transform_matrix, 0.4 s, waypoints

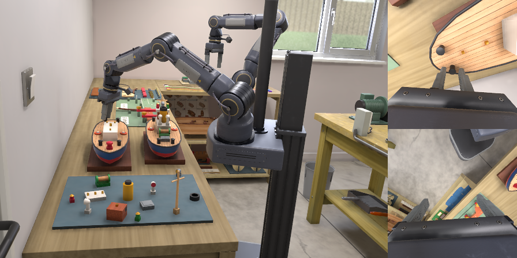R 228 -421 324, 0 1 -100, 43 90 1, 110. L 647 9 114, 18 -3 -98, 17 99 0, 28. Base. Camera 4 1571 563, 15 -95 -28, -98 -17 6
right matrix: -0.904 0.428 0.002 0.228 0.428 0.904 0.007 -0.421 0.001 0.007 -1.000 0.324; gripper: 0.110
left matrix: -0.970 0.167 0.175 0.647 0.165 0.986 -0.026 0.009 -0.177 0.004 -0.984 0.114; gripper: 0.028
base: 0.000 0.000 0.000

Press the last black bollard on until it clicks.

right matrix: -0.904 0.428 0.002 0.228 0.428 0.904 0.006 -0.421 0.000 0.006 -1.000 0.324
left matrix: -0.970 0.168 0.174 0.649 0.166 0.986 -0.026 0.009 -0.176 0.003 -0.984 0.123; gripper: 0.000
